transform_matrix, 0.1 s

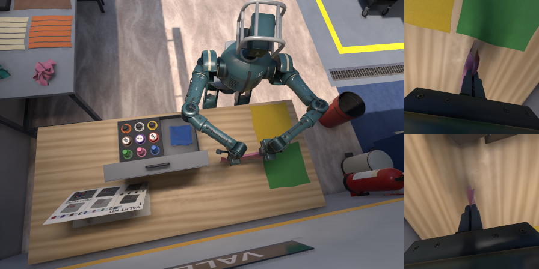R 541 -91 161, 0 0 -100, -99 -13 0, 2. L 516 101 162, 0 -1 -100, 99 13 0, 3. Base. Camera 769 -368 1287, -31 11 -94, 4 99 10
right matrix: 0.129 -0.992 0.000 0.541 -0.992 -0.129 0.005 -0.091 -0.005 0.000 -1.000 0.161; gripper: 0.002
left matrix: -0.128 0.992 -0.001 0.516 0.992 0.128 -0.007 0.101 -0.007 -0.002 -1.000 0.162; gripper: 0.003
base: 0.000 0.000 0.000

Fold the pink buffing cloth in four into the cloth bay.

right matrix: 0.129 -0.992 0.000 0.537 -0.992 -0.129 0.004 -0.091 -0.004 -0.001 -1.000 0.158; gripper: 0.003
left matrix: -0.128 0.992 0.007 0.513 0.992 0.128 -0.009 0.100 -0.010 0.006 -1.000 0.159
